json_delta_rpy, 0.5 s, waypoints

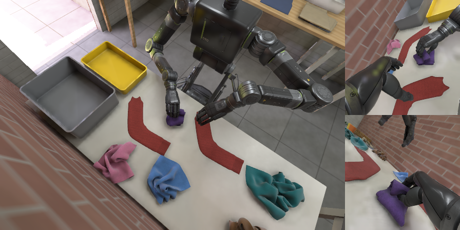R 457 54 39, 46 44 -77, 56 53 63, 6, tips 17 39 123, 21 61 126, 4 60 126, -13 58 122, -28 60 109. L 426 210 182, 0 0 -100, -77 64 0, 89, tips 15 5 124, 21 -99 125, 3 -99 125, -12 -99 122, -27 -99 105. Base. Camera 828 231 892, -38 -20 -90, -59 80 7

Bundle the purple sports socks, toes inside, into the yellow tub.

{"right": {"position": {"x": -1.2, "y": -1.5, "z": 2.2}, "rotation": {"roll": -2.4, "pitch": 2.2, "yaw": -0.1}, "grip": 0.24, "thumb": {"thumb_x": -1.9, "thumb_y": -11.2, "thumb_z": 1.6}, "index": {"index_x": 0.1, "index_y": 4.6, "index_z": -0.3}, "middle": {"middle_x": 0.0, "middle_y": 4.6, "middle_z": -0.2}, "ring": {"ring_x": 0.0, "ring_y": 7.6, "ring_z": 0.0}, "little": {"little_x": -0.1, "little_y": 7.7, "little_z": 0.0}}, "left": {"position": {"x": 0.1, "y": -0.1, "z": 0.0}, "thumb": {"thumb_x": 0.1, "thumb_y": -0.2, "thumb_z": 0.0}, "index": {"index_x": -0.2, "index_y": 0.3, "index_z": 0.1}, "middle": {"middle_x": 0.0, "middle_y": -0.2, "middle_z": 0.0}, "little": {"little_x": -0.1, "little_y": -0.7, "little_z": -0.4}}, "base": {"forward": 0.0, "left": -0.2, "turn_left": 0.0}}
